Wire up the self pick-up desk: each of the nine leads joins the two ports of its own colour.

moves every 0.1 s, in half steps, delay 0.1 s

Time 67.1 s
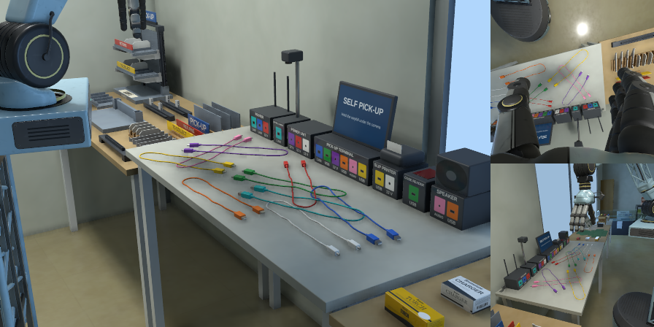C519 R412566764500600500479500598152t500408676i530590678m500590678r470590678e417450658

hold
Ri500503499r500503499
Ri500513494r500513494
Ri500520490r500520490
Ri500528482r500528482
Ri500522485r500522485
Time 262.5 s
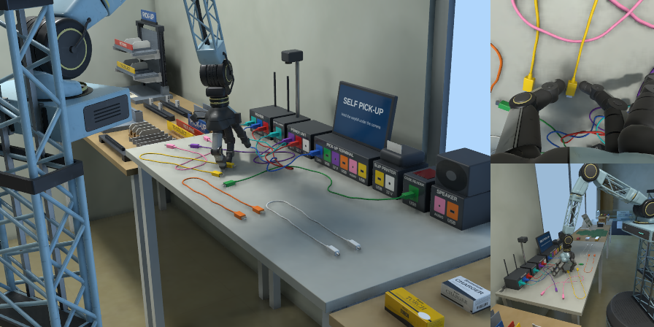C519 R477670749505600497535500594025t500475675i530625657m500523678r470625657e450495713

Rt500502500m500497500
Rt500504500m500496500
hold
Rm500496500
Rt500504500m500496500
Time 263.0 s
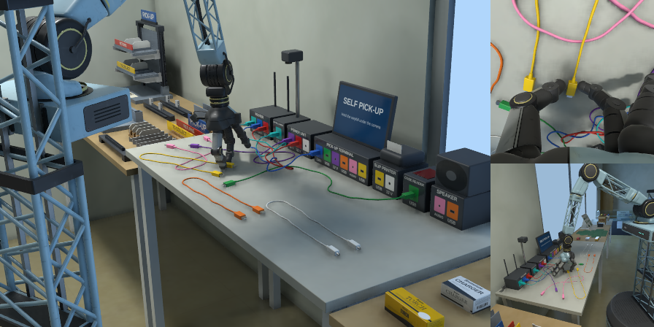C519 R477670749505600497535501594020t500476675i530625657m500520678r470625657e450495713

hold
Rm500496500
Rt500504500m500496500
hold
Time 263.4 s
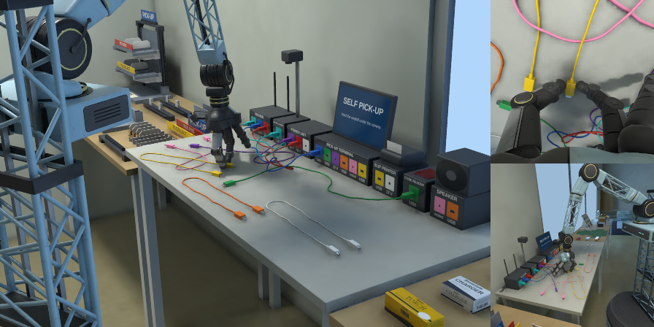C519 R477670749505600497535501594016t500476676i530625657m500516678r470625657e450495713

Rt500502499
Rt500508497i500496503m500489495r500496503
Rt500514495i500493506m500481491r500493506
R501504502t500515494i500493506m500480490r500493506
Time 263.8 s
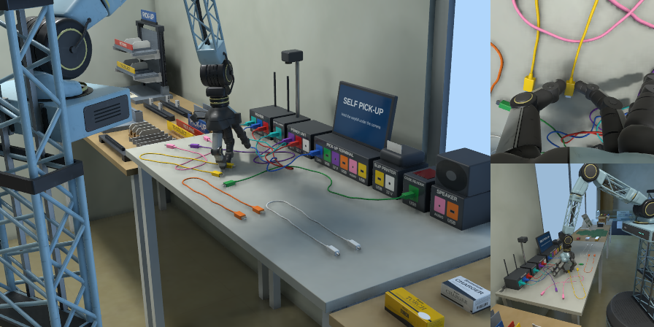C519 R477670749505600497535501594013t500477675i530621660m500513677r470621660e450495713

R501496502t500515495i500492506m500482492r500492506
R501484502i500492506r500492506
R501472497i500492506r500492506
R501460497i500492505r500492505
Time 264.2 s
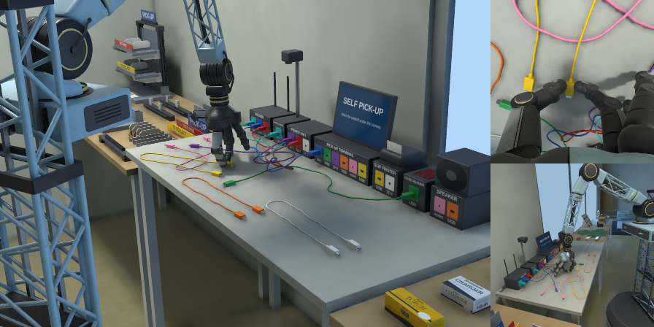C519 R477668749506600498535500594012t500478675i530612667m500513677r470612667e449492712

R500454500i500492505r500492505
R501452502i500493505r500492505
R500456500i500492504r500492504
R499468498i500495503
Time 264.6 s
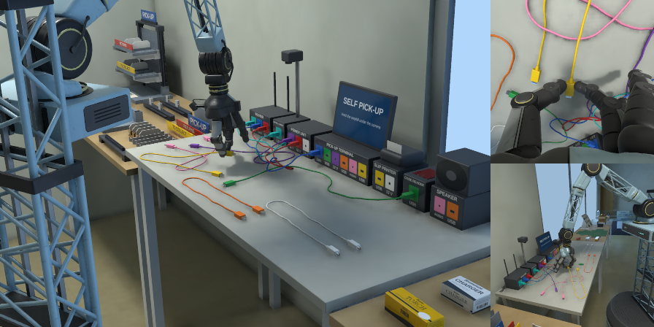C519 R477659749506600498535500593012t500478675i530604673m500513677r470603673e447485708

Ri500500499r500496502
Ri500498501r500495502
hold
hold
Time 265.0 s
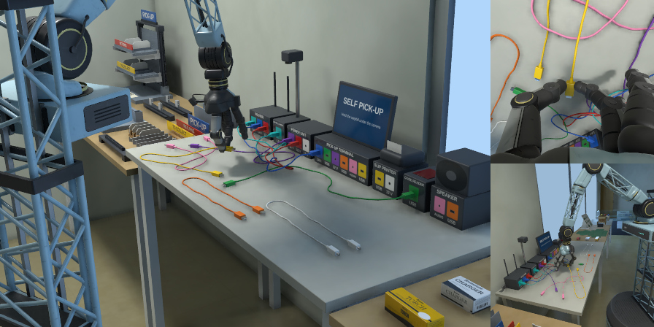C519 R477657749506600498535500594012t500478675i530600674m500513677r470596676e447484707

R515470488500496500500
R531438474500492500500
R551414453500486500500
R562412438498482501500
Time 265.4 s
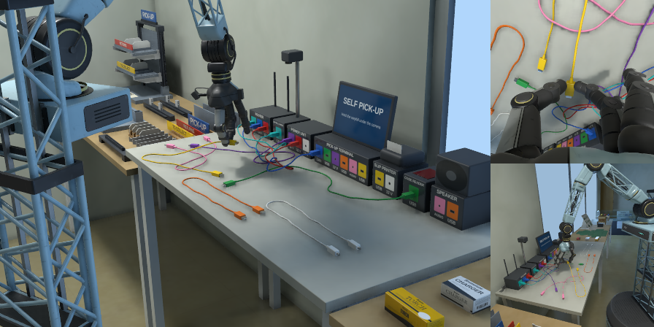C519 R482647744506600498530500595012t500478675i530598675m500513677r470595676e448476698

R571412433496478501500
R577416431498476501500
R579424426498474501500e533460400
R584438422498472501500
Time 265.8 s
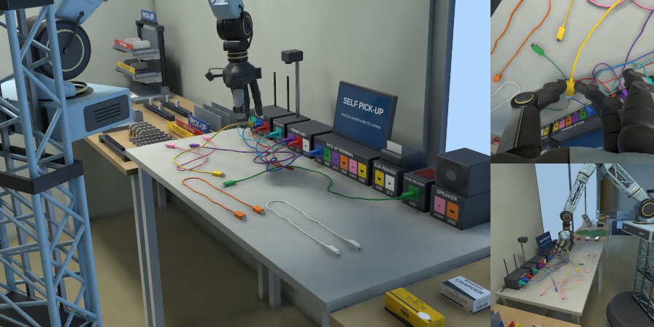C519 R497630730506600498514501599012t500478675i530598675m500513677r470595676e453466678

R591452417496470500500
R592466414496468500500
R593480412497468499500
R597494410497468499500
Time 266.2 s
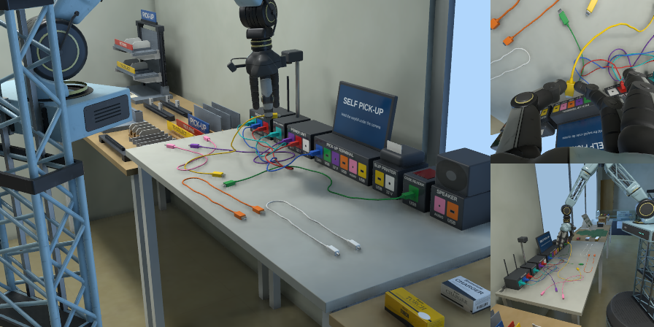C519 R515622713507600498491503600012t500478675i530598675m500513677r470595676e461463661

R597508410497468499500
R594522414497468499500
R592536414497470499500
R588548416497470499500
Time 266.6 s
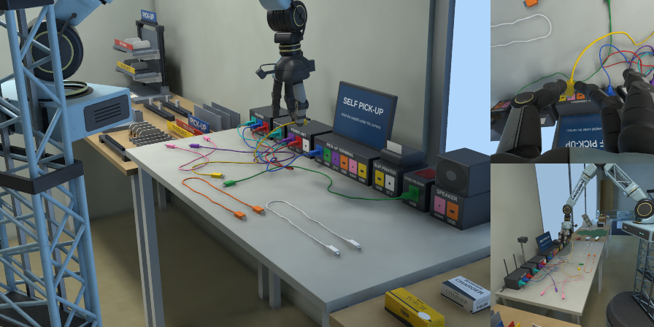C519 R534626695508600498469505595012t500478675i530598675m500513677r470595676e472468648

R584562422499472498500
R579572426499472496500
R577582431499476496500
R573588439499478496500
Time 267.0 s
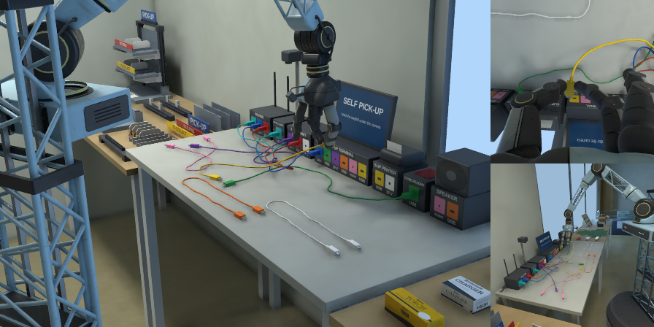C519 R551640679509600498452506587012t500478675i530598675m500513677r470595676e485481639

R572592454499480498500
R570590472499484498500
R563576498499490498500
R554558518
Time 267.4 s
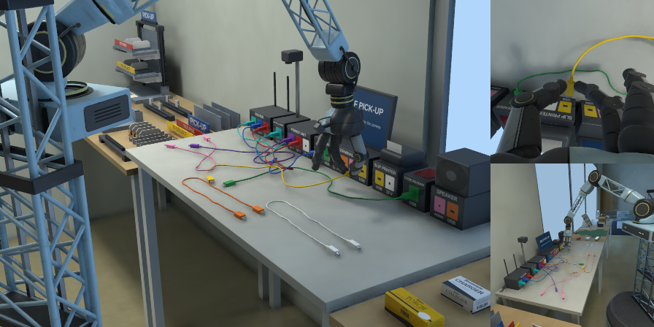C519 R565658672509600499442506581012t500478675i530598675m500513677r470595676e497499634

R542532527
R534514522
R520502514
hold
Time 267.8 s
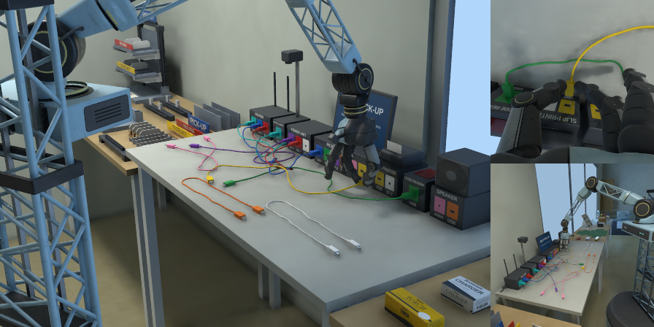C519 R572662676510600498442507581012t500478675i530598675m500513677r470595676e501506636

R501498502501500497500
hold
hold
R506500504
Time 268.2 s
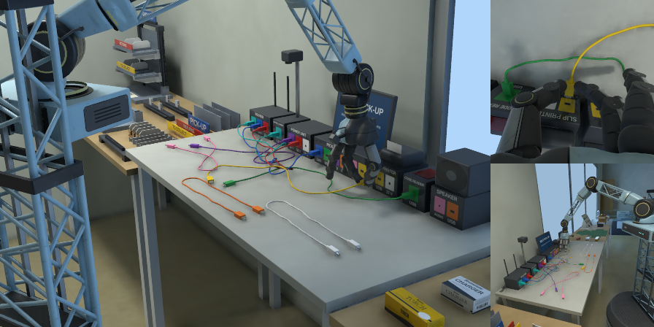C519 R573662677511599499442507581012t500478675i530598675m500513677r470595676e501506637

R514500510
R519500512
R519500510
R516500509
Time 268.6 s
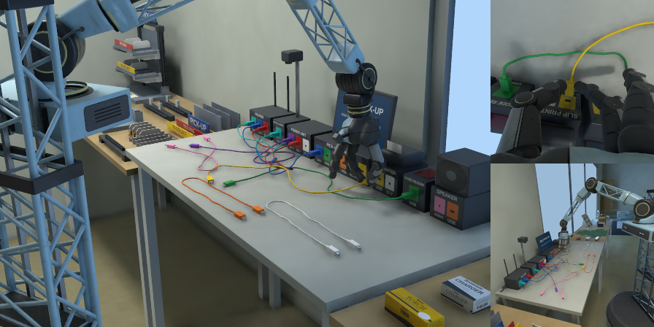C519 R576662678511599499442507581012t500478675i530598675m500513677r470595676e502508637

R511500507
R508500505
R508500504
hold
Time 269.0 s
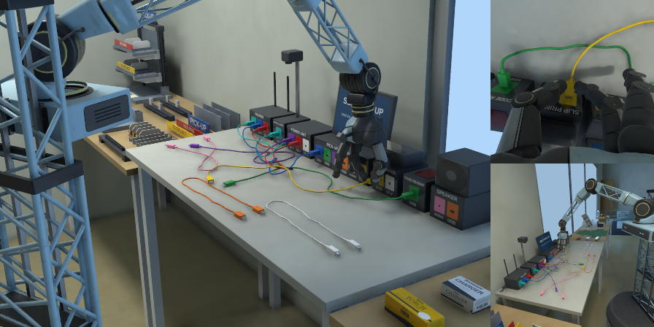C519 R578662679510599499442507581012t500478675i530598675m500513677r470595676e503510638

hold
hold
R503498503t500523490i500500499m500471485r500502499
R506498504t500530485m500461476
R508498505t500531484i500499500m500460475r500501500
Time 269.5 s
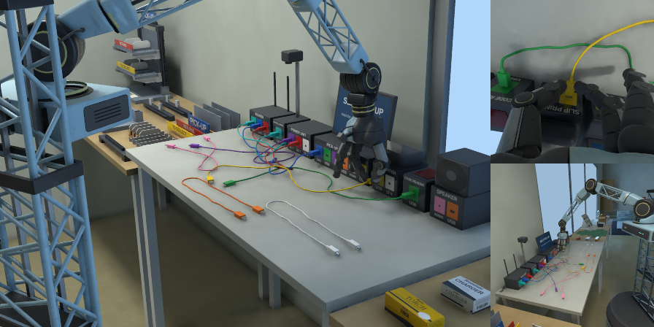C519 R578662680510599499442507581011t500479675i530598675m500513677r470596676e503510638

R512500508i500498501m500459474r500499501
R514500510i500497501
R514500510
R517500511
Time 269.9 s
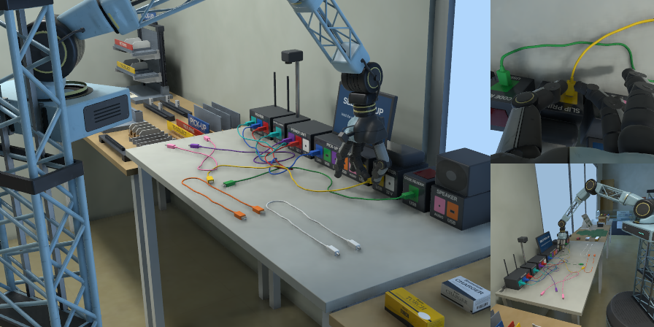C519 R579662680510599498442507581010t500480674i530596676m500513676r470596676e503511638

R519500512t500529486m500457473r500499500
hold
hold
R509500507e502504499
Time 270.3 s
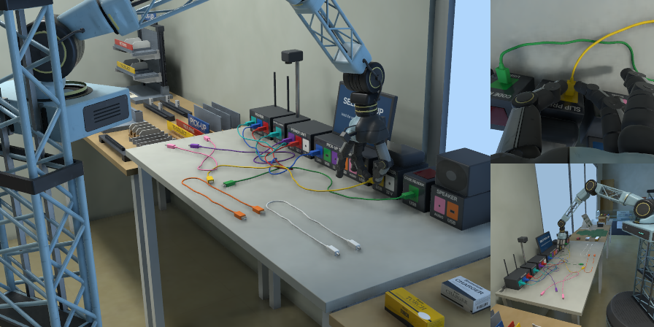C519 R580662680510600499441507580010t500480674i530595676m500513676r470595676e503512638

R504500505
R501500504
R496498501
hold
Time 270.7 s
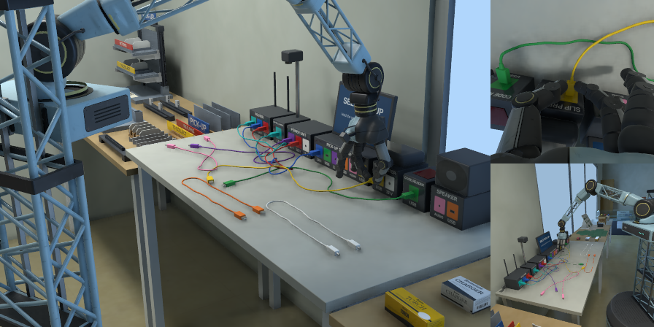C519 R579662680511599499441507581010t500479675i530595676m500513676r470595676e503511637

hold
Rt500523490m500467482
Rt500508497m500488495
Rt500499500m500500501
R498500501m500501500
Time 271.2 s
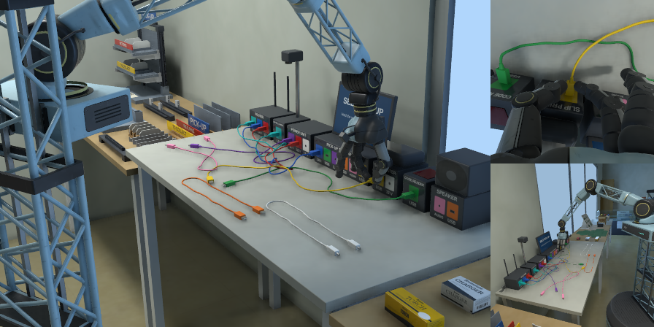C519 R579662680511599499441507581012t500478675i530595676m500513677r470594676e503511638

hold
Rt500500499m500500499
Rt500498499i500502499m500503499r500503499
Rt500497499
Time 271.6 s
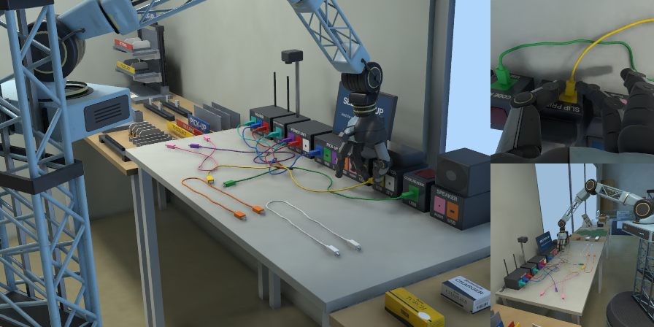C519 R579662680511599499442507581016t500476675i530595676m500516677r470594676e503511638

Rt500497500m500503500r500503498
Rt500499500m500501500r500502499
R497496499t500501500
R491480493t500502500
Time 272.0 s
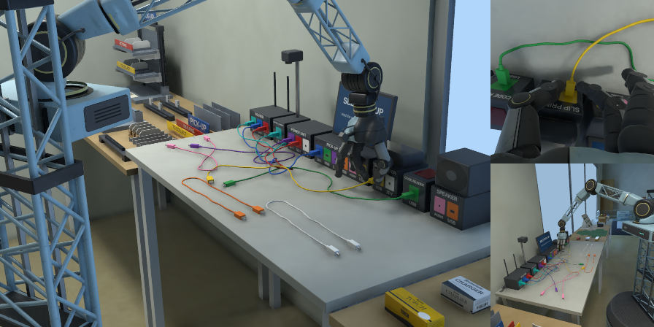C519 R579662680511599499442507581020t500474674i530596675m500518677r470598675e503511638

R481460484500502500500i500506498m500501500r500505498
R459436475500512500500t500501501i500517491m500504501r500515491
R433430470501524502500t500500501i500520488m500505501r500518489
R409436468501536502500t500499501i500516489r500516489
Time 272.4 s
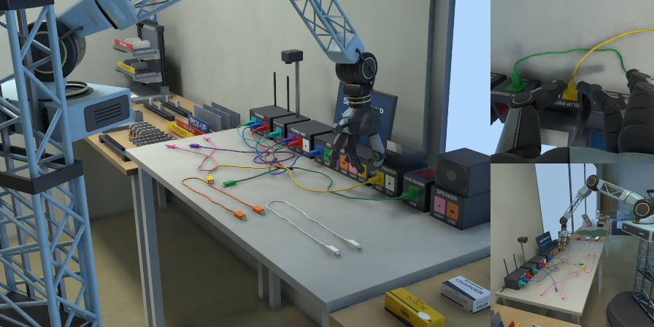C519 R573653677511599499446507584021t500476675i530606670m500520677r470606670e499503636

R389454465501544504500i500513490r500513490
R378470465501552504500i500509493m500501501r500509493
R375478463501558504500r500506495
R375486463501562504500
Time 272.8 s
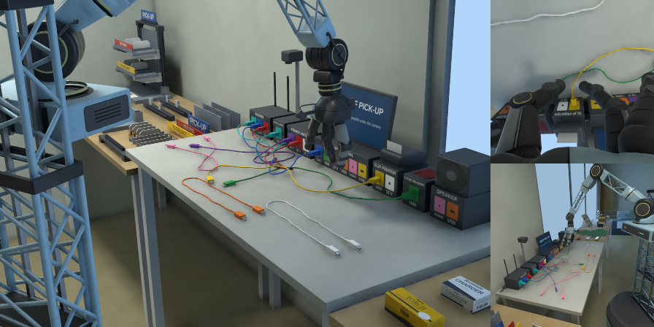C519 R548644669509600497481505598025t500475675i530623658m500523678r470624658e484480639

R375490463501562504500i500501499r500501499
R373498462503564503500
R373502464503564503500
R373508464503562503500
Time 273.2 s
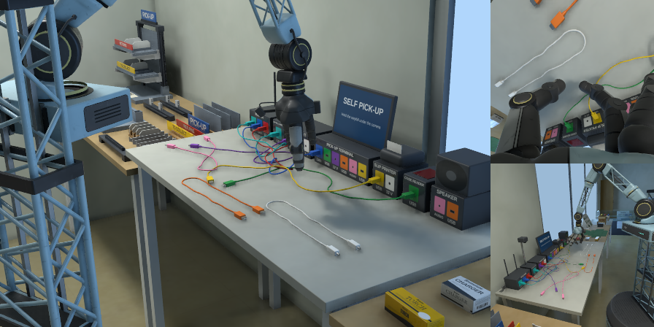C519 R522643661507600496525502597025t500475675i530624657m500523678r470625657e473469646

R375512463501558502500
R377520463501554502500
R382528465503548501500
R399540469503540501500
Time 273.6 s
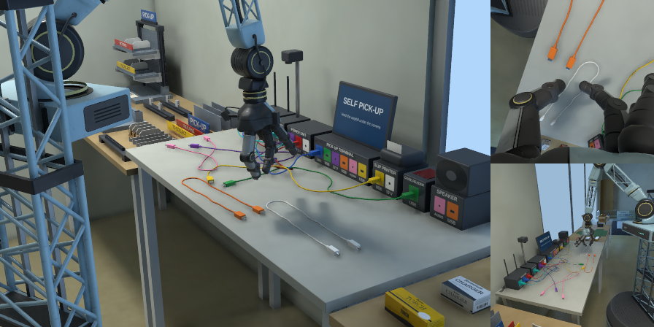C519 R498647655505600496560500580025t500475675i530624657m500523678r470625657e467465652

R420548474501530502500
R453552488498518501500
R478550493498510501500
R493532498
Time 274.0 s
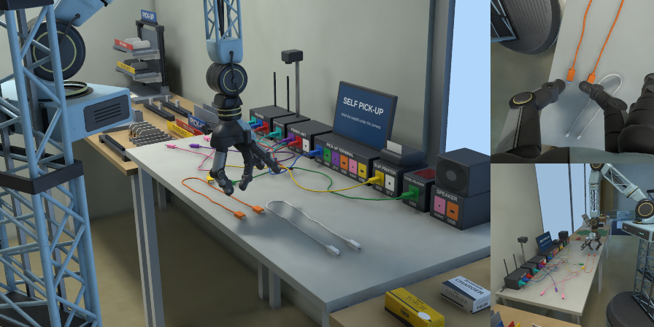C519 R486655651504600496571500570025t500475675i530624657m500523678r470625657e471470657

hold
hold
hold
hold
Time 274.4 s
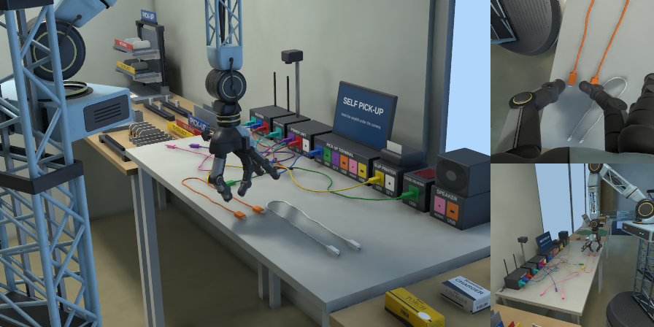C519 R486658651504600495572500569025t500475675i530624657m500523678r470625657e474474659

hold
R504518500502502499500
R510538498
R510552498500502500500
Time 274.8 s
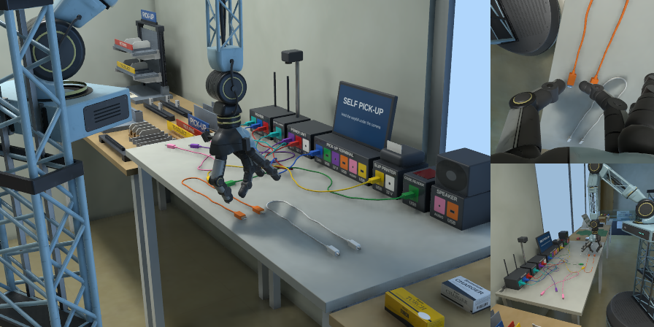C519 R487662651504600496573500569025t500475675i530624657m500523678r470625657e477477659

R506550500
R500542500
R499534498
R502518499
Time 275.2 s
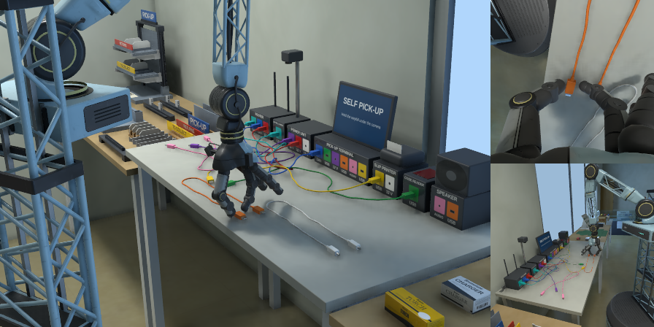C519 R488670651504600496573500568024t500475675i530624657m500523678r470625657e483486662

R500508500
Rt500499501m500501500
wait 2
Rt500501501m500497501
Rt500503501
Rm500496501
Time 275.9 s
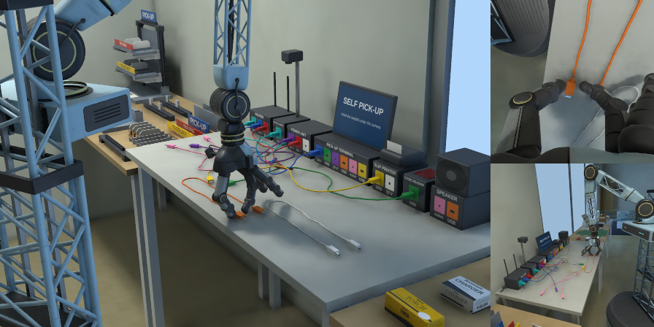C519 R488670651504600496573500568024t500476676i530624657m500523678r470625657e483486662

Rt500504500m500495500
Rt500505500m500494500
Rt500505500m500495500
Rt500505500m500495500
